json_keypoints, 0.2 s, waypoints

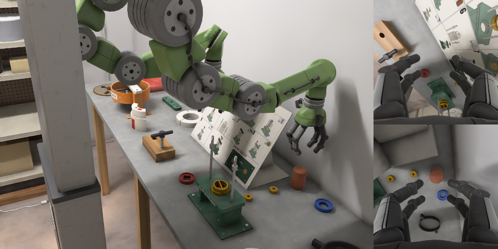R 608 -139 163, -1 -1 -100, 98 -22 -1, 45, tips 19 -31 147, 18 31 146, -18 31 147, -18 -31 146. L 428 169 215, 0 0 -100, 83 -55 0, 60, tips 19 38 147, 18 -38 147, -18 -37 147, -18 38 147. Base. Camera -203 -842 756, 42 78 -46, 89 -46 2
{"right": {"points": [608.9, -137.8, 283.0, 576.1, -131.4, 163.2, 639.7, -145.8, 162.8], "thumb": [18.6, -30.6, 146.9], "index": [18.4, 30.7, 146.1], "middle": [-18.4, 31.2, 146.8], "ring": [-18.4, -30.6, 146.2]}, "left": {"points": [428.3, 169.0, 335.1, 460.9, 147.1, 214.9, 394.6, 191.0, 215.2], "thumb": [18.6, 37.6, 146.5], "index": [18.4, -38.0, 146.7], "middle": [-18.4, -37.5, 146.7], "ring": [-18.4, 38.0, 146.5]}, "base": [0.0, 0.0, 0.000]}

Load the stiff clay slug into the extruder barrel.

{"right": {"points": [609.0, -136.7, 256.6, 577.1, -129.7, 136.6, 640.9, -144.0, 136.6], "index": [18.4, 31.0, 146.1], "middle": [-18.4, 30.8, 146.1], "ring": [-18.4, -30.9, 146.3]}, "left": {"points": [428.1, 168.8, 335.2, 460.6, 146.8, 215.1, 394.2, 190.8, 215.4], "thumb": [18.6, 37.2, 146.5], "index": [18.4, -38.3, 146.8], "middle": [-18.4, -37.3, 146.7], "ring": [-18.4, 38.4, 146.5]}, "base": [0.1, 0.1, 0.000]}
